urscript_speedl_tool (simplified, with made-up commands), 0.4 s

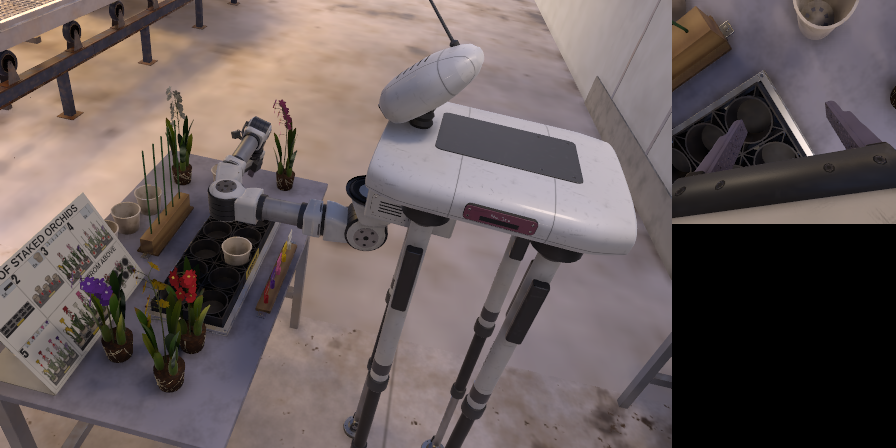R -198 974 1464, -25 96 14, 49 0 87, 96. Base. Camera 1107, 8 61 79, 99 -13 0

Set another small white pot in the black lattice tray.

speedl(in_tool([0.000, 0.000, 0.000, 0.00, 0.00, 0.00]), a=5)
rq_move(33)
set_base([0.192, -0.072, 0.164])
